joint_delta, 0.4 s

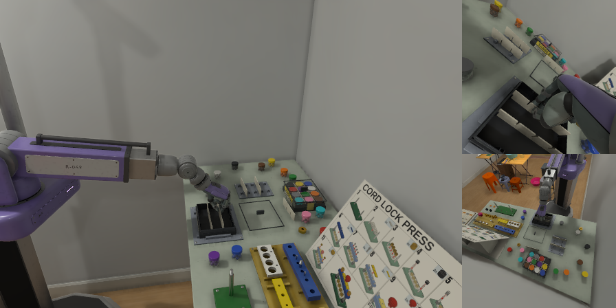R joints -18 81 64 2 -43 -3, 661 227 848, 1 1 -100, 94 35 1, 0, tips 15 42 121, 23 54 121, 6 53 122, -8 29 64, -17 31 56. Torso joints 632. Base. Camera 823 -731 1539, -11 90 -43, 99 13 1

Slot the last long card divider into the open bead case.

R500492501501508499500t501515494i498491497m499493497r500500498l501500501
